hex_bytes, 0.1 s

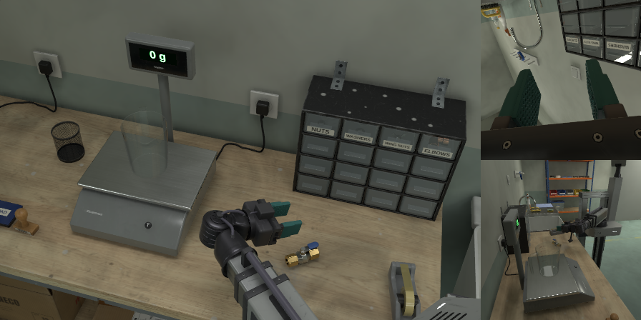R 128 980 845, 91 21 37, -38 0 93, 50. Base. Camera 1166, 1 69 73, 100 -2 0

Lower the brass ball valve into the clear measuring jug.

87F80081D800800800789800800800
